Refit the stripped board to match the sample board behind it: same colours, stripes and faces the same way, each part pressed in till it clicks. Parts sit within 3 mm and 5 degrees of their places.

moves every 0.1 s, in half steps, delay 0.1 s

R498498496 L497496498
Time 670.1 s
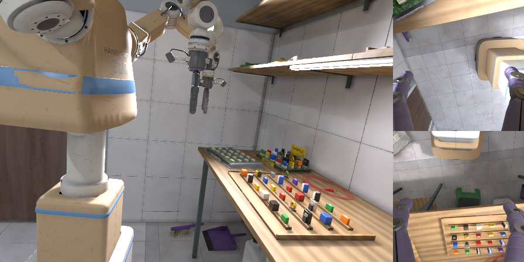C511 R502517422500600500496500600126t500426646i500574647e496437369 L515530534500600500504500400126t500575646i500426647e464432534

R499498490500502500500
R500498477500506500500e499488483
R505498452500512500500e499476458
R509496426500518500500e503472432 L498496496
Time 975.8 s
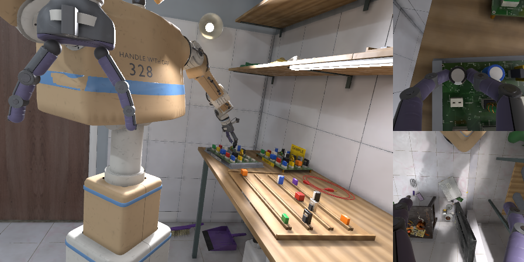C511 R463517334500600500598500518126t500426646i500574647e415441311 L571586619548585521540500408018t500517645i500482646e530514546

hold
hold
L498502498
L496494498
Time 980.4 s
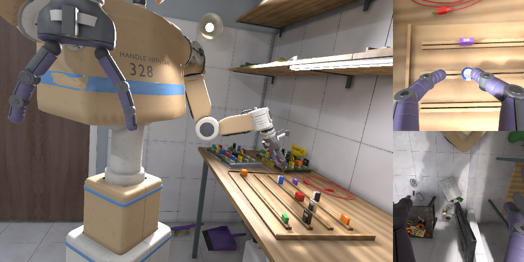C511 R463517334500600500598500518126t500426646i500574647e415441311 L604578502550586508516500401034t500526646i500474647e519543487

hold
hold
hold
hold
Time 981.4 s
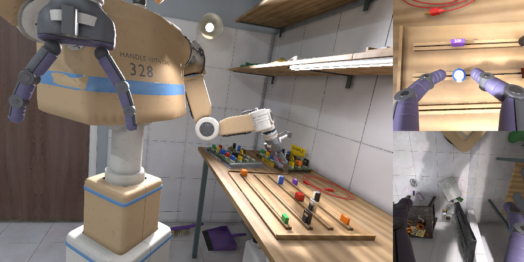C511 R463517334500600500598500518126t500426646i500574647e415441311 L604579499551586508515500401034t500526646i500474647e518543484

hold
L500508502i500501500
L500520500t500496499i500507498
L498534498t500501500i500501500
L498542500t500495499i500509498
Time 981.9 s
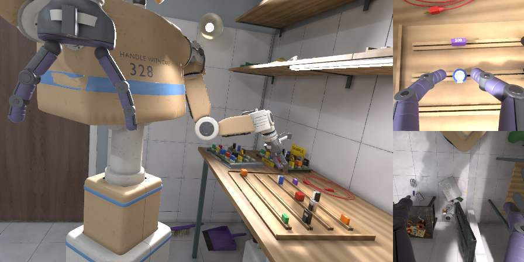C511 R463517334500600500598500518126t500426646i500574647e415441311 L605581499551586508515500401033t500525645i500476646e517543482

L498536500t500501501i500498501
L498522500
L498510502
hold
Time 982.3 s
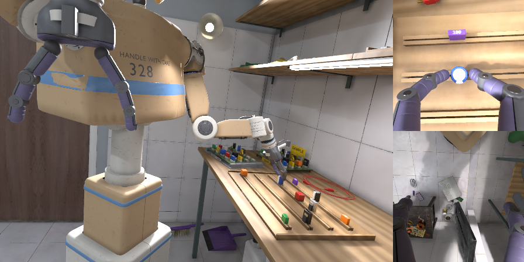C511 R463517334500600500598500518126t500426646i500574647e415441311 L605589499551586508515500401029t500524646i500478646e514542476

hold
Lt500495500i500505500
hold
Lt500495500i500505500
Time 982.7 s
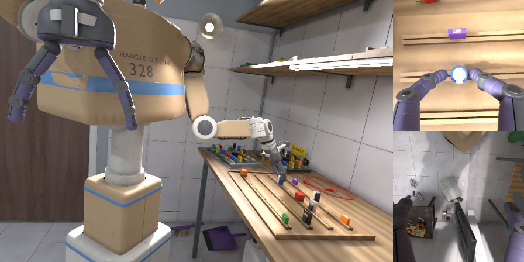C511 R463517334500600500598500518126t500426646i500574647e415441311 L605589499551586508515500401027t500522646i500478647e514542475

Lt500495500i500505500
Lt500497499i500504499
Lt500492497i500512496
Lt500487494i500520491
Lt500485494i500523490
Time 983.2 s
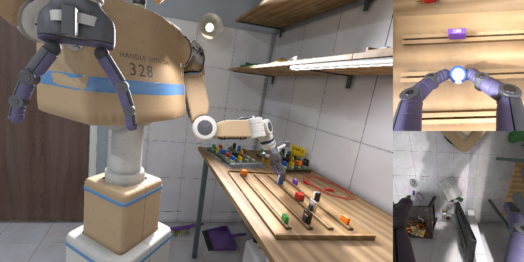C511 R463517334500600500598500518126t500426646i500574647e415441311 L605589499551586508515500401020t500519646i500481647e514542475

Lt500485494i500523490
L498486500t500488495i500519492
L498468502t500492498i500513496
L498444506t500494498i500510497
